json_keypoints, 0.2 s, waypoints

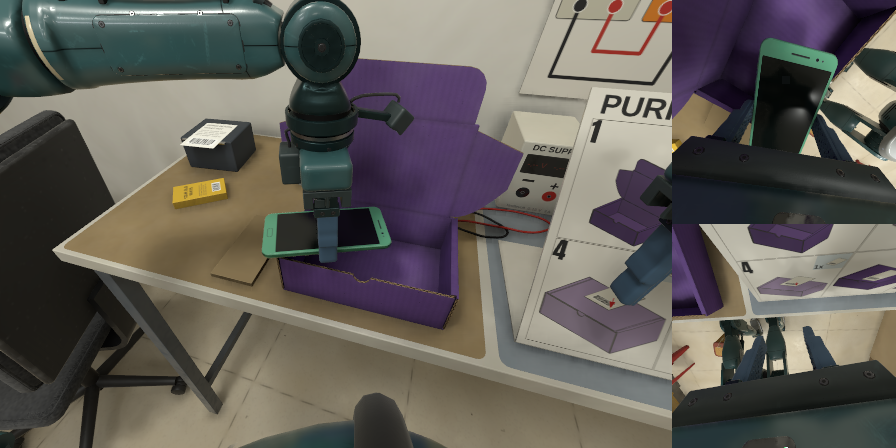R 295 -245 160, 0 0 -100, 0 -100 0, 50. L 395 58 108, -1 0 -100, -98 -22 1, 78. Base. Head 7 41. Camera 113 10 365, 75 9 -66, 12 -99 0
{"right": {"points": [294.3, -245.1, 279.9, 294.7, -210.3, 159.8, 294.6, -280.5, 160.0]}, "left": {"points": [396.6, 57.8, 227.7, 347.4, 46.9, 108.4, 442.5, 68.6, 107.1]}, "base": [0.0, 0.0, 0.000], "head": [0.119, 0.720]}

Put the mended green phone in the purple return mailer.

{"right": {"points": [294.1, -245.5, 280.5, 294.4, -210.5, 160.4, 294.4, -280.8, 160.5]}, "left": {"points": [410.7, 19.6, 226.0, 365.9, 20.4, 106.1, 454.5, 19.3, 105.8]}, "base": [-0.2, -0.1, 0.000]}
